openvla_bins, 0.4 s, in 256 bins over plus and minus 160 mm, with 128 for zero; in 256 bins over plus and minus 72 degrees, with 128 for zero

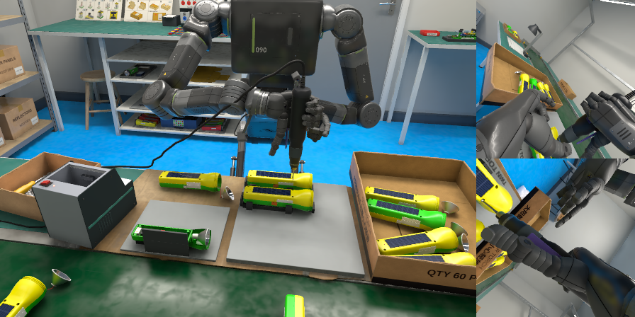R 191 -76 811, 61 44 -66, 78 -21 59, 13, tips 123 6 25, 20 37 83, 5 31 82, -13 38 82, -27 34 82. L 192 -76 954, -40 50 -77, -92 -20 34, 55, tips 15 1 124, 15 -94 126, 7 -43 74, -10 -40 66, -21 -39 59. Camera 1322, 1 -87 -50

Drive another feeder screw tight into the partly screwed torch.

129 127 128 128 128 128 31 128 128 128 128 128 128 128 128 128 128 128 128 128 128 128 128 128 128 128 128 128 146 128 128 128 128 128 128 128 128 128 128 128 128 128 128 128
